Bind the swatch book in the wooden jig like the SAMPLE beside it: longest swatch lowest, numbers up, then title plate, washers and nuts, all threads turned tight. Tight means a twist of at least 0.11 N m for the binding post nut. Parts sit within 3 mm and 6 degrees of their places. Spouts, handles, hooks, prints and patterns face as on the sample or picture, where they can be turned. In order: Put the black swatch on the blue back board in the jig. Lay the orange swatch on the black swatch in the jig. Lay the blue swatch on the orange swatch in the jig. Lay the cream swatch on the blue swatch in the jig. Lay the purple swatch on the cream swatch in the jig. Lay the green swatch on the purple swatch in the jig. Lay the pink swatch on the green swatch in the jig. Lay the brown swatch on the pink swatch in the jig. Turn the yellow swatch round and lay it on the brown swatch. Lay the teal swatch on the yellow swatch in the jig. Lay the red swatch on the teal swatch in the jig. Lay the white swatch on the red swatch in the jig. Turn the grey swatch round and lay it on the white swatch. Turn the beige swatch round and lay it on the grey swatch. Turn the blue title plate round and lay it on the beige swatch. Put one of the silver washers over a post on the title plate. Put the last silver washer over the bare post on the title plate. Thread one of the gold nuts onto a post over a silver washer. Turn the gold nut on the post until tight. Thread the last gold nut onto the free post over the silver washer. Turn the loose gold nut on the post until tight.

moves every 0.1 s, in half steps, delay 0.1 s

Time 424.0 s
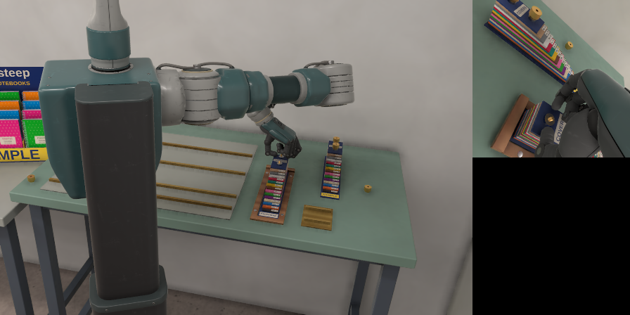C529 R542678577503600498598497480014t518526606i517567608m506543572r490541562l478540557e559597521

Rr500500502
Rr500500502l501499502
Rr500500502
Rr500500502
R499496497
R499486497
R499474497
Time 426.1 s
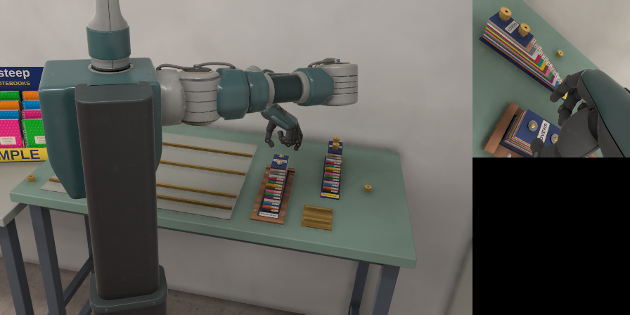C529 R542667577503600498598497480080t516496625i520602625m505579623r490541566l479539560e560595518

Rt499492498i504504499m502524501
Rm500511499
Rm500507500
hold
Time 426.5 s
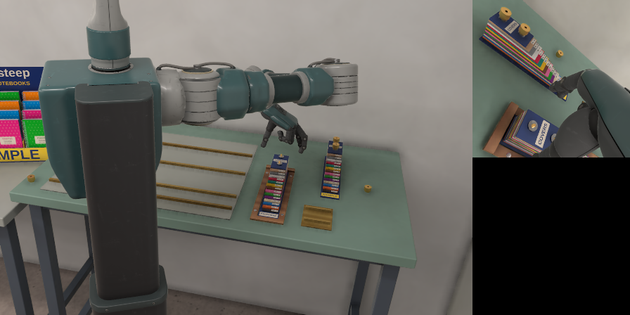C529 R542667577503600498598497480096t516488623i524604625m506606625r490541566l479539560e560595518

hold
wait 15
R506490496500498500500t499509501i500497500m500496500
R521482492500494500500t499515501i500491500m500491500
R551486483500484500500t500517501i500490500m500488500
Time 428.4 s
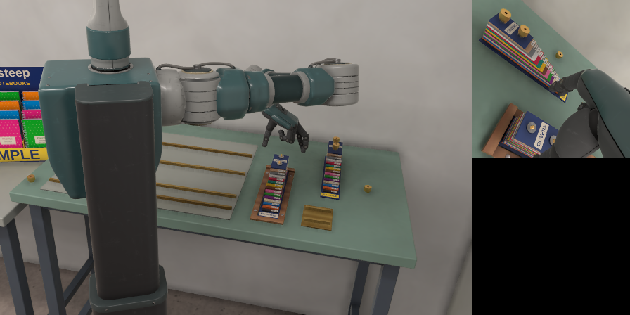C529 R544665577503600498598497482089t515496624i524599626m506602625r490541566l479539560e562595516

R576494474500474500500t500514500i500492499m500488500
R593500470502468501500t500514500i500491499m500488500
R598502470501466503500t500513500i500489500m500488500
R600500469501466503500t500513500i500488500m500488500
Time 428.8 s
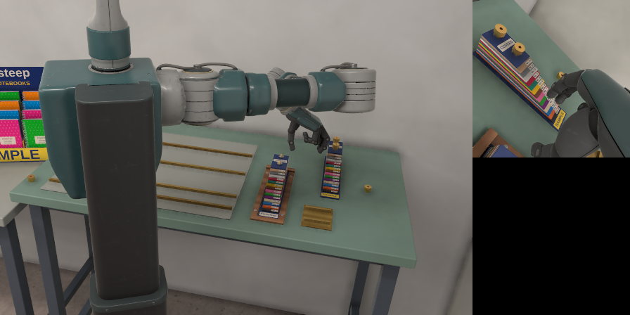C529 R563665572502600499600498504056t515514624i524585625m506586625r490541566l479539560e567592497

R600500469502466501500i500488500m500488500
R600500469502466501500t500501500i500489500m500489500e506504409
R600502469502466501500t500501500i500495500m500495500e501512418
R598512470502466501500t500501500i500496500m500496500
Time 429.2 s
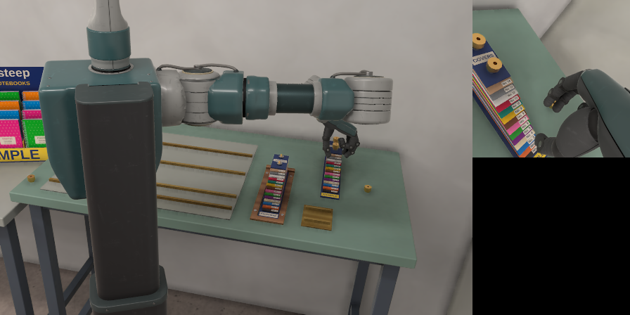C529 R588666565500600500595500533036t515521624i524572625m506572625r490541566l479539560e568591478

R595524471502466501500t500498500i500499500m500499500
R575546478502476501500t500503500i500497500m500497500r500500499l500500499
R552564485500488500500t500501500i500499500m500499500r500499500l500500499e502506512
R532560492t500503500i500498500m500499500
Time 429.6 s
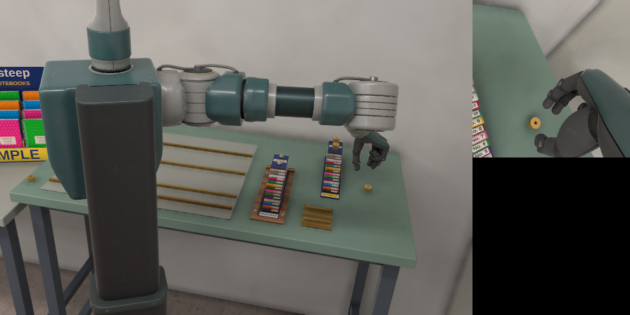C529 R602675561500600499589501546032t515523624i523570625m506570625r490540565l479539559e568590474

R517540496501498498500t500501500i500501500r500500501l500500501
R506518496i500501500l500500501
hold
R497500501
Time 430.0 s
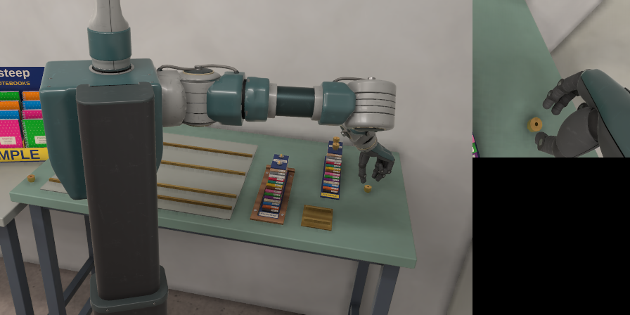C529 R605681560500600500588500547032t515523624i524570625m506570625r490540566l479539560e568591476

hold
hold
R496510498
R496520498502500501500
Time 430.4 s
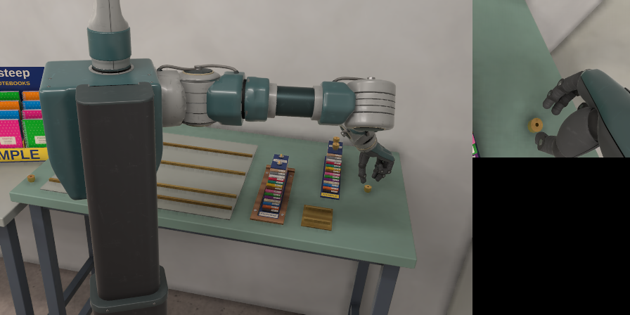C529 R605682560500600500588500547032t515523624i524570625m506570625r490540566l479539560e568591477

R498526499
R499526502
R497524501
R498518499
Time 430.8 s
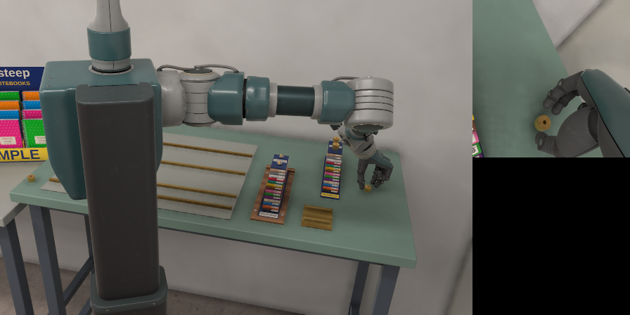C529 R605688561500600500588500547032t515523624i524570625m506570625r490540566l479539560e569591481

R499508497500502500500
hold
hold
Rt500502500i500497500m500497500
Rt500504500i500495500m500495500
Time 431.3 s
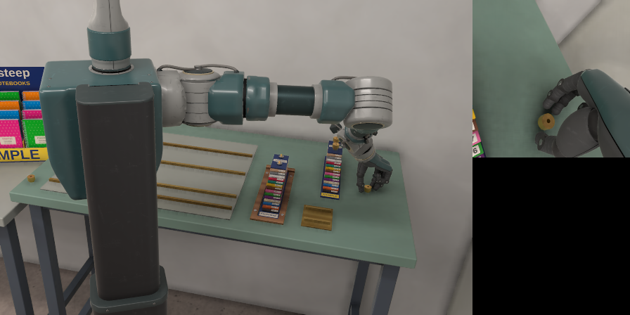C529 R605689561500600500588500547030t515524624i524570625m506569625r490540566l479539560e569592481

Rt500504500i500495500m500495500
Rt500504500i500495500m500495500
Rt500504500i500495500m500495500
Rt500504500i500495500m500495500
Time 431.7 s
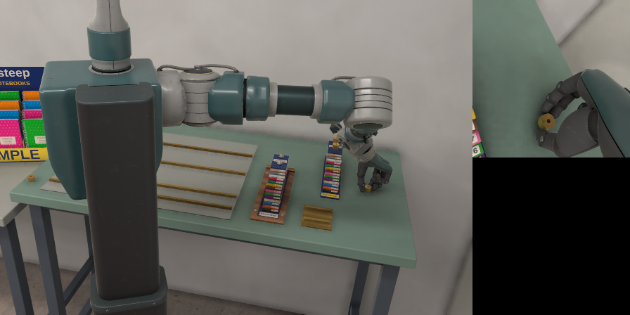C529 R605689561500600500588500547019t515529624i524563626m506562625r490540566l479539560e569592481

Rt500504500i500495500m500495500
Rt500499500i500494500m500497500
Rt500501500i500499500m500499500
Rt500507499i500498499m500498499r500500499l500500499
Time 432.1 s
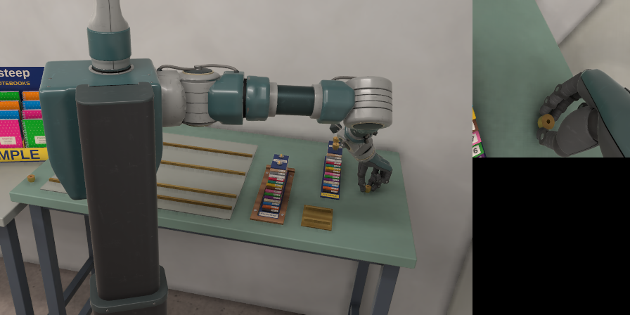C529 R605689561500600500588500547015t515528625i524559626m506559626r490540566l479539560e569592481

Rt501513497i499498498m500496498r500500497l501500497
Rt501509497m500497498
Rt501509498i499495499m500495498r500500497l501501497
Ri499494499m500494498r500500497l501500497
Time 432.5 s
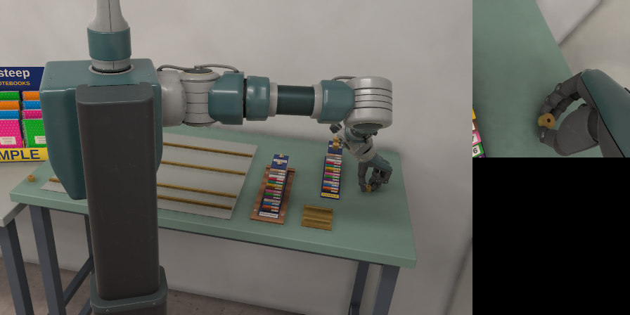C529 R605689561500600500588500547013t516532624i524560625m506560625r490540563l479539557e569592481

Rt500509498r500500497l500500498
Rr500500497l500500498
Rt501511497r500500497l500500498
R496498498l500501498
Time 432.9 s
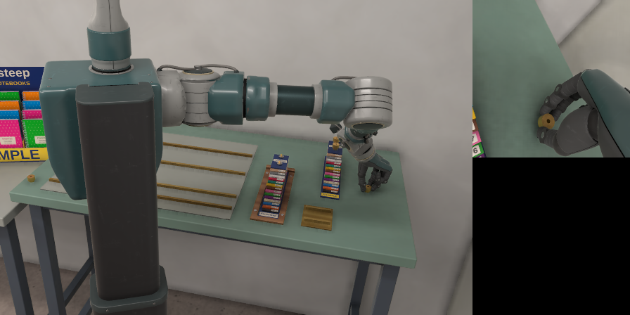C529 R605689561500600500588500547013t515531625i524559626m507559626r491540559l479540554e569592481

R493486501500498500500r500501498l500501498
R488468503500496500500i499494498e500500480
R481446503500494500500t501511497r499501498l500501499
R475432502500492500500r499501499l500501499
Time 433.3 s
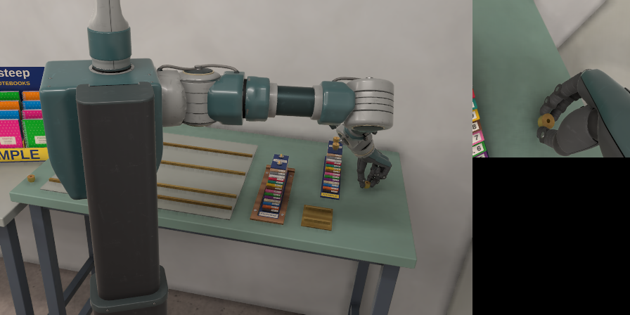C529 R603682561500600500587500549013t515531625i524559626m507559626r490541557l479541552e568591477

R472428503500492500500t501512496m499494497
R468430508500490500500r500502499e497494472
R460442513500484500500t501513496
R448456515500476500500t501512497
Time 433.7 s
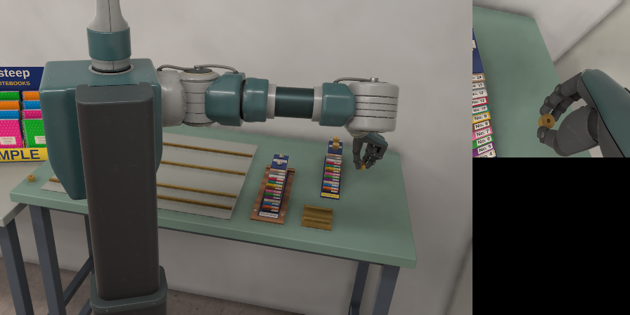C529 R595667564500600500581500558012t515531624i524559626m506559625r490543556l478542551e568589470

R441476516500470500500
R438490517500466500500
R436498518500466500500e500498500
R436500518500466500500e501504503
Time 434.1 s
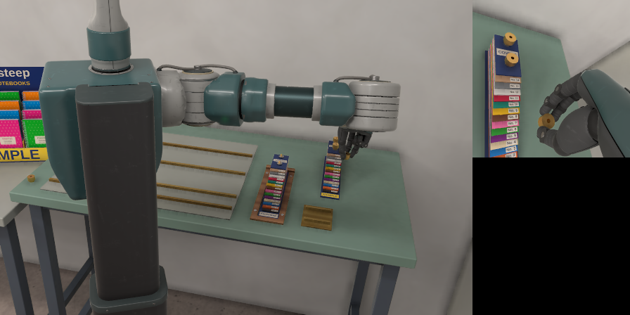C529 R583665567500600500567500574012t515531624i524559626m506559625r490543556l478542551e567588469

R436498518500466500500
R436498518500466500500
R436500518500466500500
R436500518500468500500
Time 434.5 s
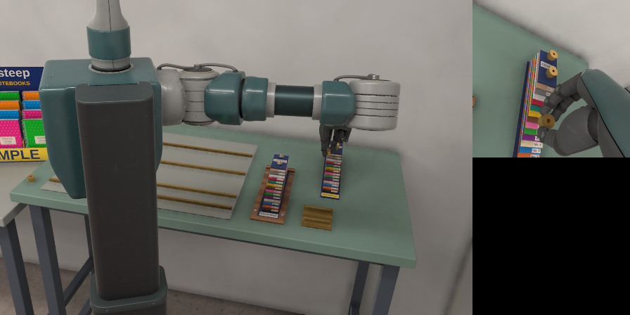C529 R569665571500600500545500589012t515531624i524559626m506559625r490543556l478542551e568587470

R436500518500468500500
R436500516500466500500e502504516
R436498516500466500500
R437498519502466501500
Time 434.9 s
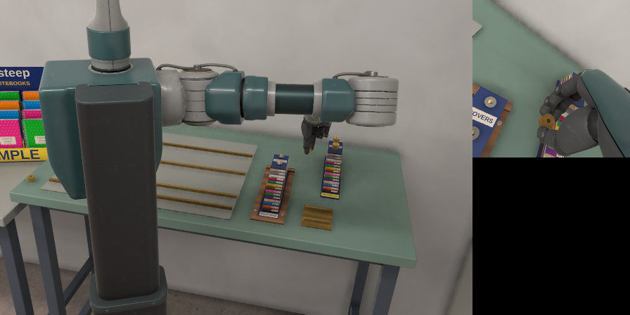C529 R556665574500600500522500598012t515531624i524559626m506559625r490543556l478542551e568587474

R436498518500466500500
R438500517500468500500
R449500513500474500500
R462500508500482500500
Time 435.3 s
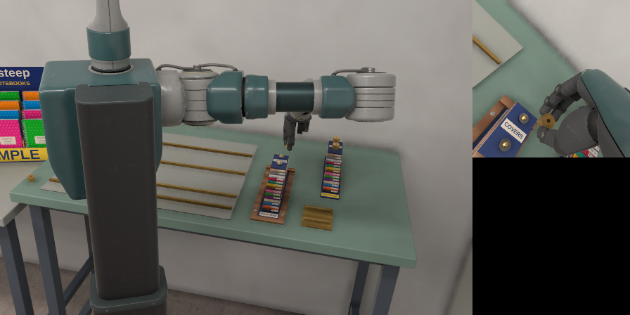C529 R543665578500600500499500600012t515531624i524559626m506559625r490543556l478542551e568587480

R479498504499490502500
hold
hold
hold
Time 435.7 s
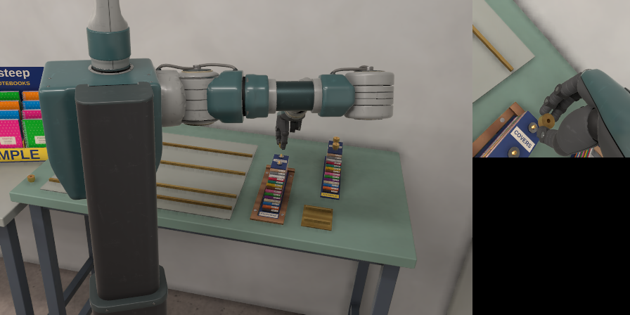C529 R541665579500600500494500600012t515531624i524559626m506559625r490543556l478542551e568587481

R499508497
R498516495501500503500
R497518497
R499514497
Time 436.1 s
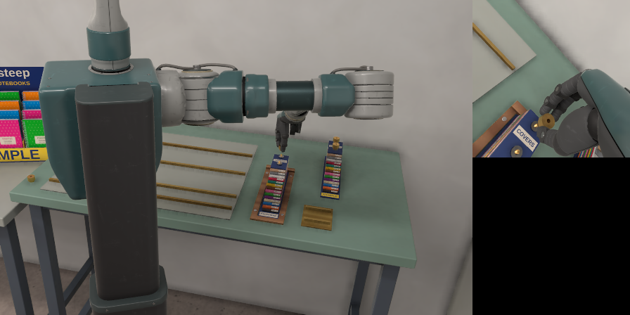C529 R541668578498600500494500600012t515531624i524559626m506559625r490543556l478542551e568587481

R498512499
R498510499
R497508497
R497506497
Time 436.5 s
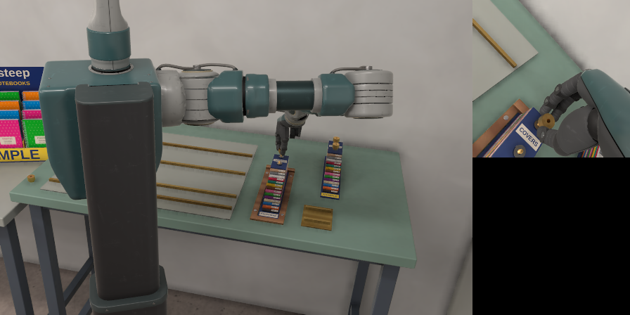C529 R541670578498600500494500600012t515531624i524559626m506559625r490543556l478542551e568587482

R496506498
R498508499
hold
hold
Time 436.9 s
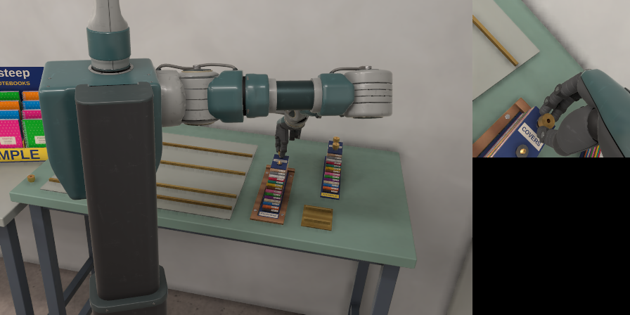C529 R541672578498600500494500600012t516531624i524559626m506559625r490543556l478542551e568587483

hold
R499500497499526497500t500511497m500496499e501514503
R497502497499552497500t500510497
R498502499499574497500
R501500498501586498500t501509498
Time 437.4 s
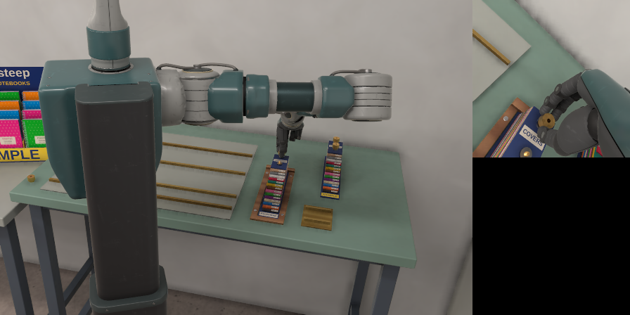C529 R541672578499600500519501598012t515532624i524559626m506559626r490543556l478542551e568590485

R500500500501596498500t501508498
R498500499500604500500i499495498
R498500499500608500500
R499500497498608499500r500500501
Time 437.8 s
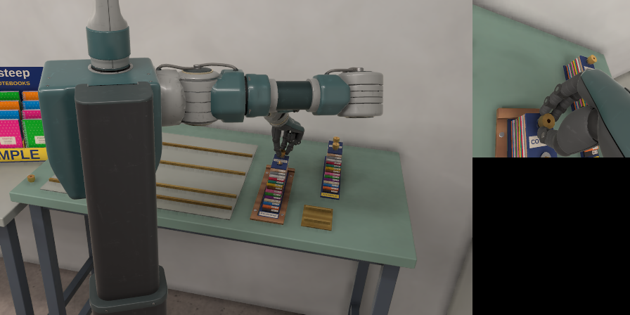C529 R541672578499600501580500560013t515531624i524559625m506559626r490543556l478542551e566593502

R499500497497608501500m500497499l500500501
R497500497497608501500
R497500497498608499500
R497500497497606501500e470504563
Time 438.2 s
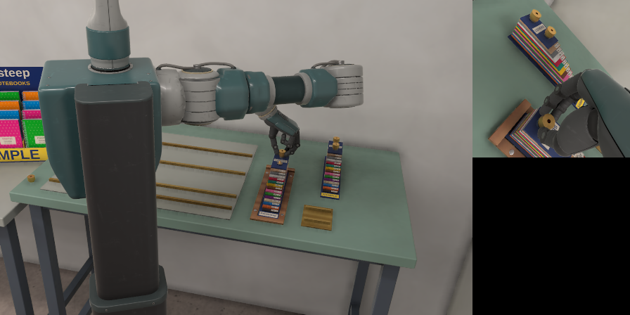C529 R542672579500600501599500483013t514531624i524558625m506559626r490543557l478542552e560596520

R497498497499606502500
R498498495500608500500
R498498495500608500500
R497498497499606502500
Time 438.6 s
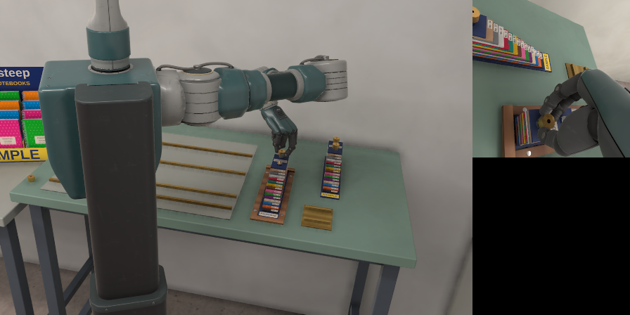C529 R542672578500600500556500417013t514531624i524558625m506559626r490543557l478542552e555597528

R497498497499606502500
R497498497500606500500t503509498m500496498e502500496
R497498497500606500500
R497496497500606500500
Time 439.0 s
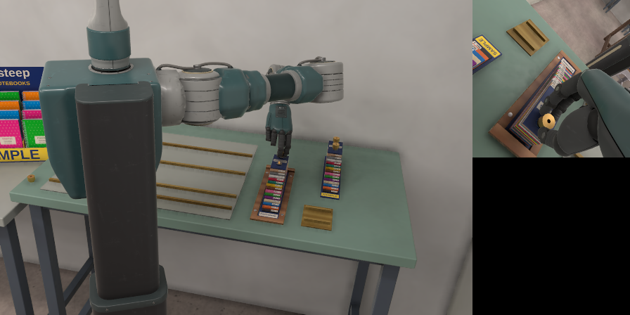C529 R541672578500600500479500402013t515531624i524559625m506559626r490543557l478542552e555597527

R497496497502606501500
R499498497502606501500
R497498497500606500500
R496498498500606500500
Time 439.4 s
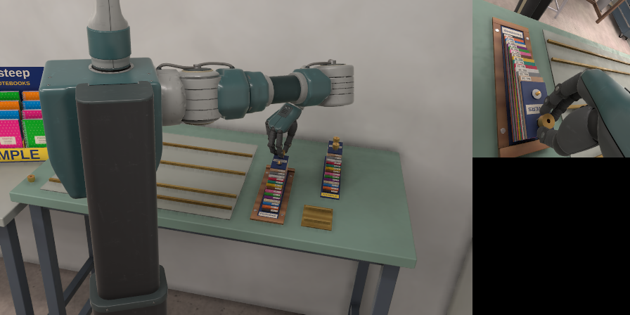C529 R541672578500600500415500447013t515531625i524559625m506559626r490543557l478542552e561596516

R496496498502606501500
R497496497502606501500
R497498497502606501500e523480412
R497500497500606500500
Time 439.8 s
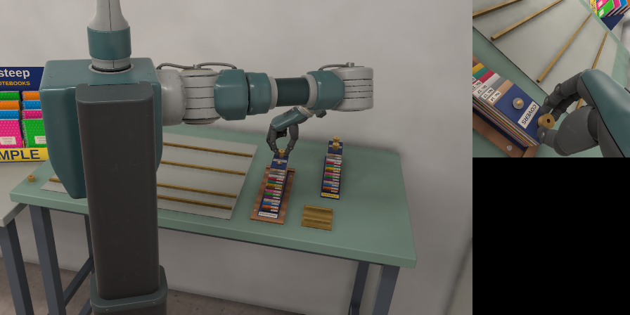C529 R541672578500600499403500524013t515531625i524559625m506559626r490543557l478542552e567591498

R496498498502592501500
R497498497503572499500t502508498i499496499e505482454
R496496498503544499500t501504499i499498499m500498499
Rt500499500i500500499m500501500
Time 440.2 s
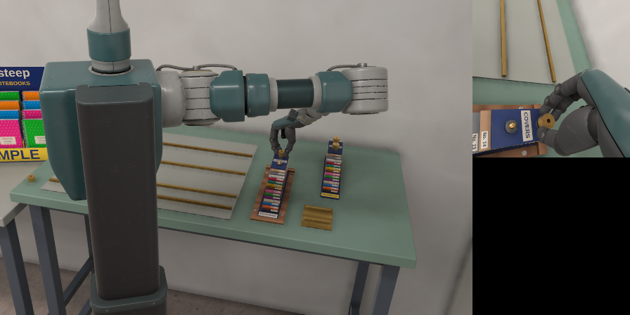C529 R541672578500600500435500576013t515531625i524559625m506559626r490543557l478542552e568587488

R496498498500504500500t500499500i500501500
Rt500498500i500502500m500502500
Rt500498500i500502500m500502500
Rt500496500i500504500m500504500
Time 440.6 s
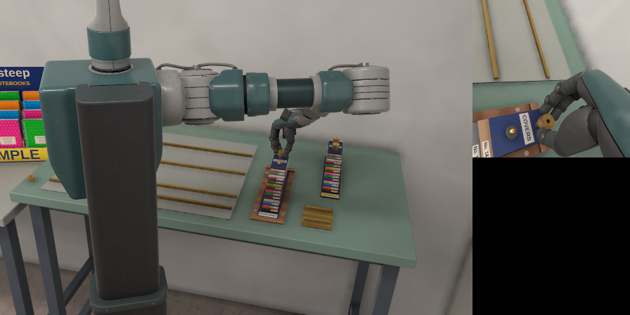C529 R541672578500600500439500579018t515528625i524561625m506561626r490543557l478542552e568587487

Rt500497500i500505500m500506500r500500503l500500502
Rt500499499r500498506l501498505
Rr500499504l500499504
Rt500501500i500501500r500500503
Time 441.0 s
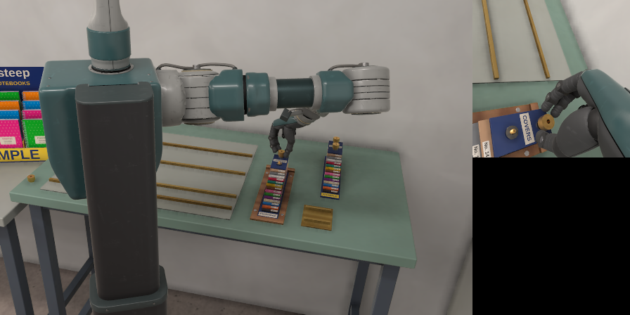C529 R541672578500600500439500579025t515526624i524566625m506567626r490541561l478540555e568587487

Rm500500499r500500502l500500502
hold
Rr500500502
Rr500500502l501500501
R498498499500498500500r500499501
R499500497500484500500r500499501
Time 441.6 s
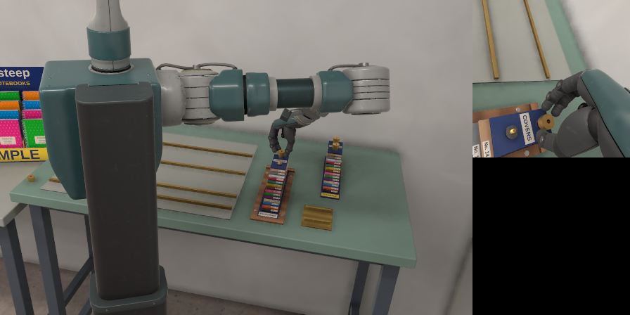C529 R541672578500600500438500579025t515527624i524566625m506567625r490541565l479540558e568587488

R502500494501462498500l500499501
R502498496501434498500
R499498497500412500500
R497496501500402500500
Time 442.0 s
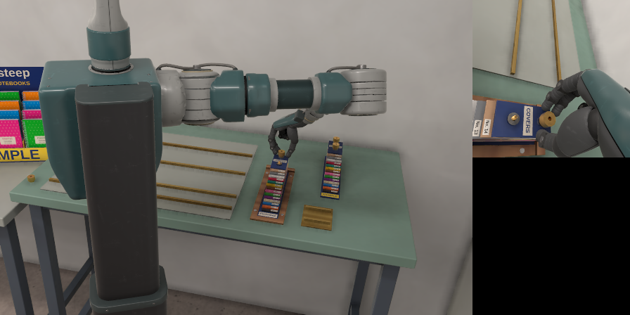C529 R542672577500600500406500535025t515527624i524566625m506567625r490540566l479539559e568591495

R497496501502400501500
R497498501500400500500
R498500499501400498500
R496500498501400498500
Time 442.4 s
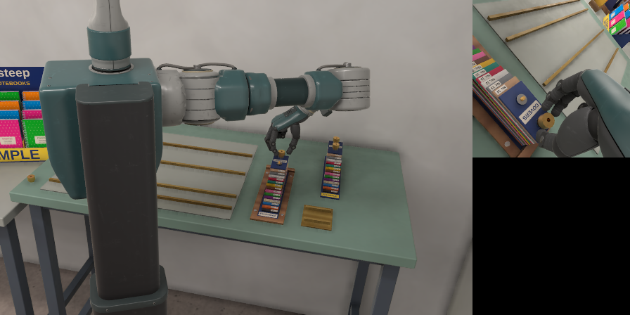C529 R542672578500600501408500462025t515527624i524567625m506567625r490540566l479539559e563595512

R497498497499400497500
R499498497499414497500e471506562
R499500497499432497500
R499498497501458498500
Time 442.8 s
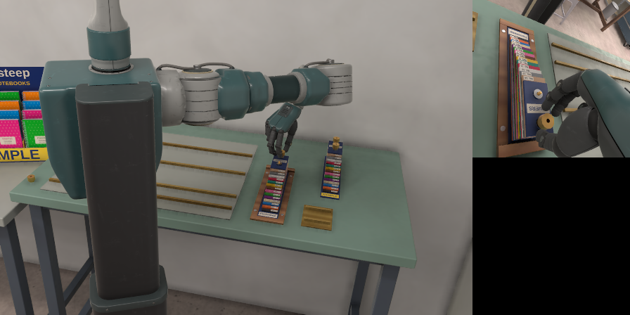C529 R542671578500600500441500419025t515527624i524567625m506567625r490540566l479539559e557597524

hold
hold
R499500497498500499500
hold
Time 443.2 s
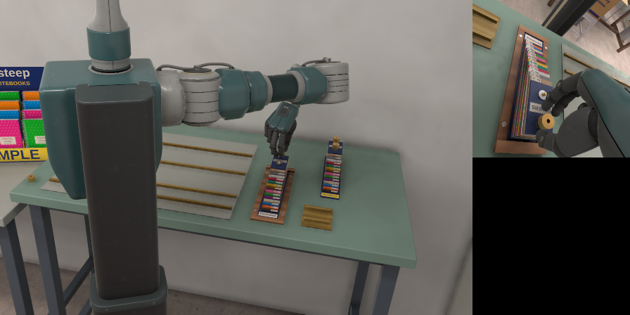C529 R542672578500600500447500415025t515527624i524567625m506567625r490540566l479539559e557597525

hold
R499498497503478499500
R501498498503452499500
R499498497500426500500
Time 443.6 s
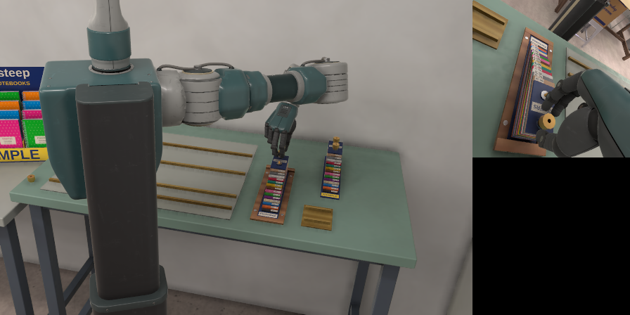C529 R542672578500600501463500407025t515527624i524567625m506567625r490540566l479539559e556597527

R499500497500410500500
R496500498501402498500
R497498497501400498500
R497498497501400498500
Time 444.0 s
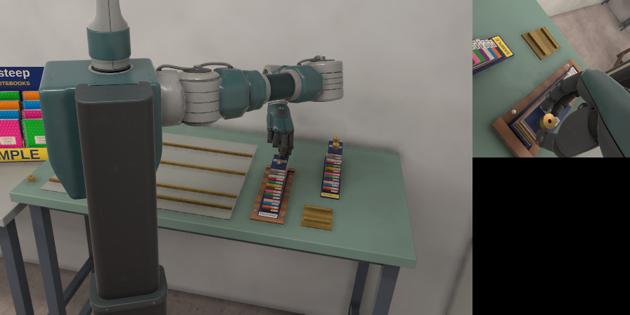C529 R542672578500600500533500406025t515527624i524567625m506567625r490540566l479539559e555597529

R499498497501402498500
R499498497500402500500
R499500497500404500500
R500500496501420498500
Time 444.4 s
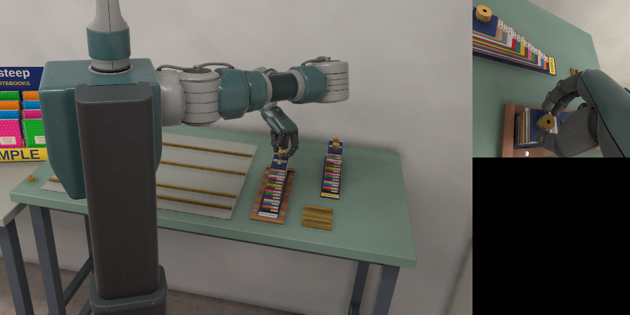C529 R542672578499600500588501453025t515527624i524567625m506567625r490540566l479539559e558596523

R498498495501440498500
R497498497500468500500
R498498499500490500500
hold
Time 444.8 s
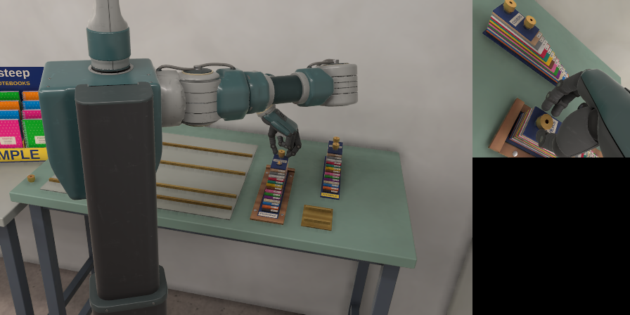C529 R542672578500600500598500480025t515527624i524567625m506567625r490540566l479539559e560596519

hold
R496500498500480500500
R496500498500454500500
R499500497500430500500
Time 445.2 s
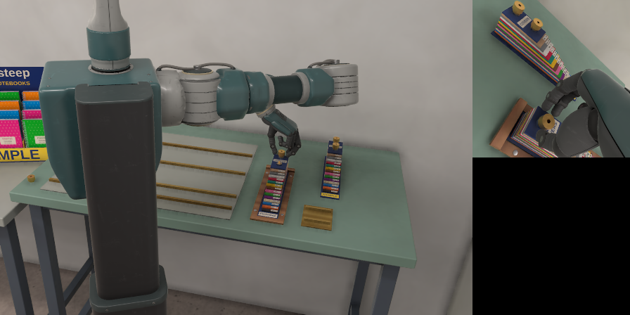C529 R541672579500600500600500496025t515527624i524567625m506567625r490540566l479539559e562595516

R499500497502414501500
R500500496502406501500
R500498496503406499500
R499498497503406499500
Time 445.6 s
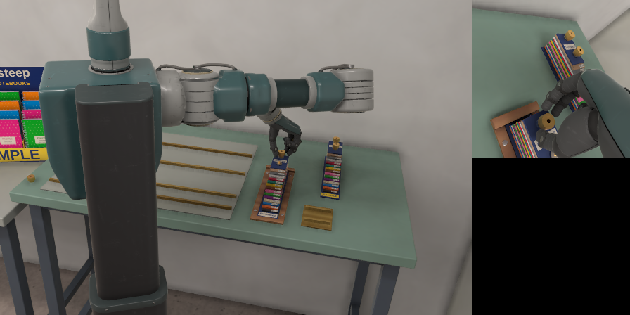C529 R541672578500600500580500559025t515527624i524567625m506567625r490540566l479539559e567593500

R498498499500404500500
R499498497500406500500
R499498497502412501500e505498439
R501498498502426501500
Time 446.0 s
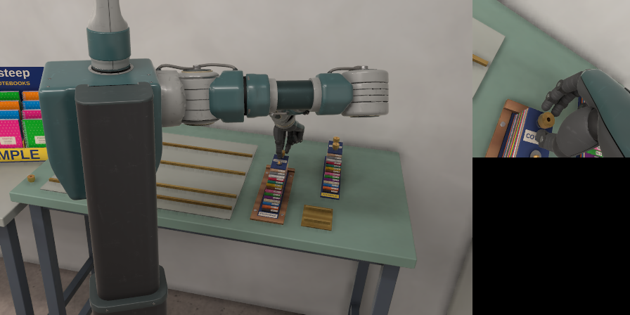C529 R541672578501600499524501597025t515527624i524567625m506567625r490540566l479539559e568589485

R500498500501440503500
R500498500502464501500
R499498502502486501500
hold
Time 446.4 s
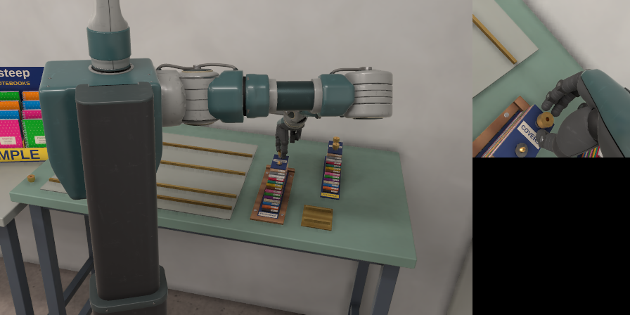C529 R541672578500600500494500600025t515527624i524567625m506567625r490540566l479539559e568587483

hold
R495498496
R493498495t500503500i500498500m500498500
Rt500505500i500496500m500492500
